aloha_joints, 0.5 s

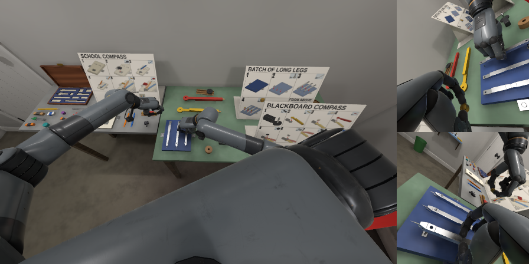R joints 0 35 -37 111 31 -47 -8, 468 -108 31, 7 3 -100, 66 75 7, 1, tips 17 33 107, 25 55 109, 6 45 64, -14 43 56. L joints 58 37 -71 79 94 -41 -49, 612 12 95, 13 -5 -99, -8 99 -6, 2, tips 18 -32 107, 25 -58 109, 6 -45 63, -14 -43 56. Torso joints 740. Base. Head -24 61. Camera 110 -26 696, 44 -19 -88, -40 -92 0
[1.006, 0.649, -1.235, 1.377, 1.635, -0.710, -0.848, 0.03, 0.018, -0.032, 0.107, 0.025, -0.058, 0.109, 0.006, -0.045, 0.063, -0.014, -0.043, 0.056, 0.005, 0.618, -0.650, 1.942, 0.545, -0.828, -0.145, 0.01, 0.017, 0.033, 0.107, 0.025, 0.055, 0.109, 0.006, 0.045, 0.064, -0.014, 0.043, 0.056, 0.740, 0.000, 0.000, 0.000, -0.413, 1.073]

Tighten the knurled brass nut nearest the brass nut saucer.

[1.006, 0.650, -1.235, 1.378, 1.634, -0.710, -0.847, 0.00, 0.018, -0.038, 0.104, 0.024, -0.052, 0.106, 0.006, -0.045, 0.063, -0.014, -0.043, 0.056, 0.010, 0.618, -0.657, 1.922, 0.557, -0.811, -0.161, 0.00, 0.019, 0.042, 0.103, 0.024, 0.046, 0.104, 0.006, 0.045, 0.063, -0.013, 0.043, 0.056, 0.740, 0.000, 0.000, 0.000, -0.412, 1.073]
